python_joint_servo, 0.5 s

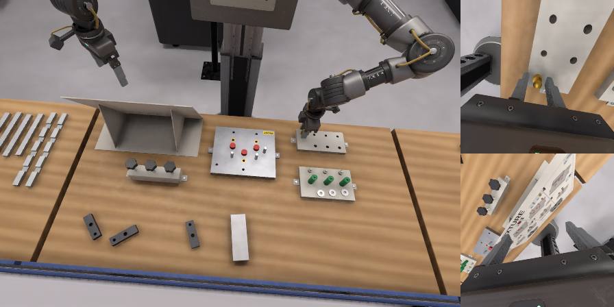R joints 134 49 -133 125 -69 18 -167, 430 -360 333, 0 0 -100, -56 -83 0, 110. L joints 75 48 -120 122 -59 -29 72, 340 313 35, 0 0 -100, 100 6 0, 34. Torso joints 880. Base. Camera 942 57 857, -48 -4 -88, -14 99 3
right.servo_j([2.338, 0.860, -2.315, 2.174, -1.202, 0.320, -2.921])
right.gripper.move(0.110)
left.servo_j([1.315, 0.835, -2.087, 2.128, -1.025, -0.503, 1.260])
left.gripper.move(0.034)
torso.move(0.880)
base.move(0.000, 0.000, 0.000)

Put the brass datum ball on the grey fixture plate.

left.servo_j([1.311, 0.834, -2.087, 2.123, -1.022, -0.505, 1.254])
left.gripper.move(0.000)
